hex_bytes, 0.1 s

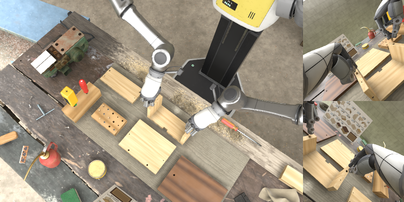R 21 1075 464, -1 100 -1, -47 -1 -88, 0, tips 17 43 135, 26 57 136, 7 58 135, -11 44 68. L 175 1079 346, -32 94 -12, 76 33 57, 0, tips 23 -48 87, 19 -52 135, 6 -47 80, -11 -43 72. Base. Camera 2055, 2 92 40, 100 -2 0

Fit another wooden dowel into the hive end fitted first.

800804812800800800FFF800800800800800800800800800800800800800800800800800800FFF800800800800800800800800800800800800800800800
